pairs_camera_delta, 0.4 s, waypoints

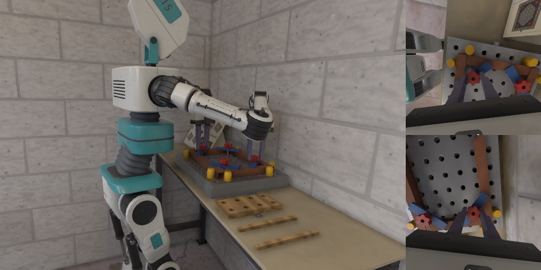R 231 99 1142, -4 98 19, 100 2 10, 40. L -4 57 1310, -3 98 19, 75 -10 66, 40. Base. Camera 424, 3 -98 -19

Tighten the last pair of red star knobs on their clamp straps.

R: position x=+0 y=+0 z=+0 rotation rx=+0.0 ry=-0.2 rz=+0.0 grip=+11 | L: position x=+0 y=+0 z=+0 rotation rx=+0.0 ry=-0.2 rz=+0.0 grip=+12 | base forward=+0 left=+0 turn_left=+0.0
